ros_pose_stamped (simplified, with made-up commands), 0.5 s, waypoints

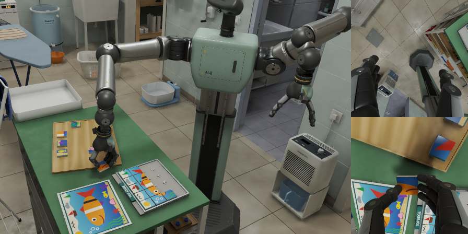R 566 -427 73, 0 -7 -100, -79 62 -5, 33, tips 0 -25 145, 23 25 147, 0 25 147, -23 25 146. L 454 304 382, 0 0 -100, 0 -100 0, 126, tips 0 76 145, 23 -74 147, 0 -74 147, -23 -74 147. Base. Camera 1636 46 1003, -85 -14 -51, -20 98 7
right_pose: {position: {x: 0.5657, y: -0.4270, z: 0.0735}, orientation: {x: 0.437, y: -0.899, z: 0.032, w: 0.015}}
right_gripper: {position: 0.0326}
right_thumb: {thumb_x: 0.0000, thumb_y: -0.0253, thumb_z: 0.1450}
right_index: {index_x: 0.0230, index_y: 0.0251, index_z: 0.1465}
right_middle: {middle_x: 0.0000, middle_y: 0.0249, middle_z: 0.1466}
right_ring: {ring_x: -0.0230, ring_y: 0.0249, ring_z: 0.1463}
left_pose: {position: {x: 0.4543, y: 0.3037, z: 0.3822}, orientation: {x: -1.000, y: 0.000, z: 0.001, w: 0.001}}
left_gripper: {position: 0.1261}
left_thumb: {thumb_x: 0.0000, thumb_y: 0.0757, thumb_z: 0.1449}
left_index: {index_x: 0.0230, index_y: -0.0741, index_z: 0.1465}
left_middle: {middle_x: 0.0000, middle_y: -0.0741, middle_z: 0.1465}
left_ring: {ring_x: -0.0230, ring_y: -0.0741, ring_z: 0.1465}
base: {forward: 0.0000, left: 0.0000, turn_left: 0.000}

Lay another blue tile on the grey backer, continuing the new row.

right_pose: {position: {x: 0.5779, y: -0.2768, z: 0.0735}, orientation: {x: -0.003, y: -0.999, z: 0.000, w: 0.042}}
right_gripper: {position: 0.0189}
right_thumb: {thumb_x: 0.0000, thumb_y: -0.0120, thumb_z: 0.1408}
right_index: {index_x: 0.0230, index_y: 0.0183, index_z: 0.1449}
right_middle: {middle_x: 0.0000, middle_y: 0.0173, middle_z: 0.1448}
right_ring: {ring_x: -0.0230, ring_y: 0.0181, ring_z: 0.1446}
left_pose: {position: {x: 0.4537, y: 0.3052, z: 0.3812}, orientation: {x: -1.000, y: 0.000, z: 0.001, w: 0.000}}
base: {forward: -0.0002, left: -0.0002, turn_left: 0.000}
